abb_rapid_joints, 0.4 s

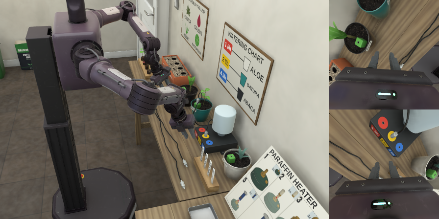R joints 89 61 -117 112 -47 -30 -103, 495 -266 97, 43 -3 -90, 74 -56 37, 27. L joints 91 40 -112 114 -54 -29 -84, 485 106 129, 41 -11 -90, -81 -50 -31, 30. Torso joints 795. Base. Camera 81 -1251 1000, 23 78 -58, 97 -26 3
T_ROB_R: MoveAbsJ [89.1,61.0,-117.0,112.2,-46.8,-30.5,-102.7], vmax, fine, tool0;
T_ROB_R: g_MoveTo 27.2;
T_ROB_L: MoveAbsJ [90.6,40.2,-112.1,114.0,-54.4,-29.3,-83.8], vmax, fine, tool0;
T_ROB_L: g_MoveTo 30.0;
Set_torso [795.1];
Set_base [0.0,0.0,0.0];

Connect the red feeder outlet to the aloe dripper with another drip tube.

T_ROB_R: MoveAbsJ [91.8,52.4,-117.0,108.0,-62.9,-25.5,-103.1], vmax, fine, tool0;
T_ROB_L: MoveAbsJ [93.6,37.6,-113.6,112.3,-64.9,-21.1,-89.5], vmax, fine, tool0;
